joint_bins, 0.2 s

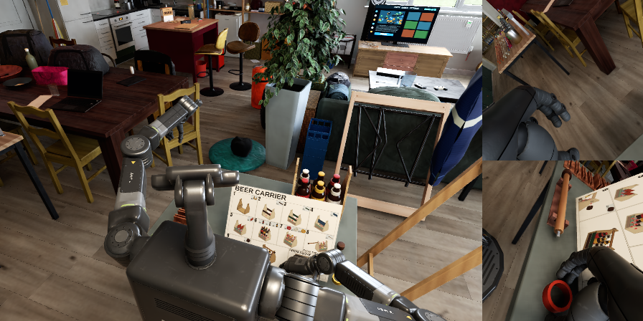R joints 33 73 -61 128 79 -44 -31, 287 -200 15, 0 0 -100, 25 97 0, 50, tips 15 14 124, 24 79 125, 6 79 125, -10 40 66, -21 39 60. L joints 108 32 -102 43 64 -96 84, 629 448 304, 0 1 -100, -20 -98 -1, 37, tips 15 -21 125, 24 -73 125, 6 -72 125, -10 -40 66, -21 -39 59. Torso joints 314. Base. Camera -333 -205 993, 77 26 -59, 33 -94 1

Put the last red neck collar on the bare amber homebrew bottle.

128 128 128 128 128 128 128 106 128 132 128 128 124 128 128 124 128 128 128 128 128 128 128 128 128 128 128 128 128 128 100 128 128 128 128 128 128 128 128 128 128 128 128 128 128 128 128 128 128 128
